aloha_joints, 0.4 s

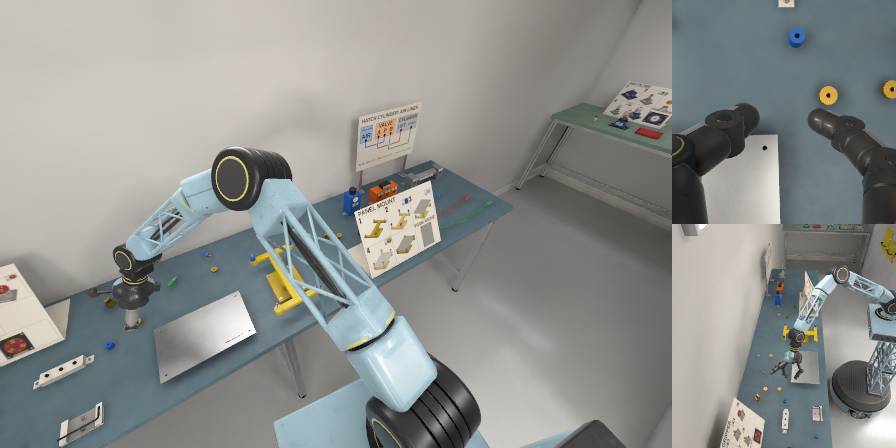R joints -15 58 36 84 -14 28 39, 669 601 138, 0 47 -88, 100 7 4, 40, tips 0 -33 176, 30 125 156, 0 30 178, -30 124 157. Torso joints 630. Base. Camera 16 170 928, 68 -30 -68, -40 -92 0
[-0.265, 1.010, 0.631, 1.475, -0.241, 0.483, 0.674, 0.26, 0.000, -0.033, 0.176, 0.030, 0.125, 0.156, 0.000, 0.030, 0.178, -0.030, 0.124, 0.157, 0.630, 0.000, 0.000, 0.000]

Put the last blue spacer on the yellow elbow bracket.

[-0.427, 1.212, 0.645, 1.077, -0.264, 0.741, 0.568, 0.26, 0.000, -0.033, 0.176, 0.030, 0.125, 0.156, 0.000, 0.030, 0.178, -0.030, 0.124, 0.157, 0.630, 0.000, 0.000, 0.000]
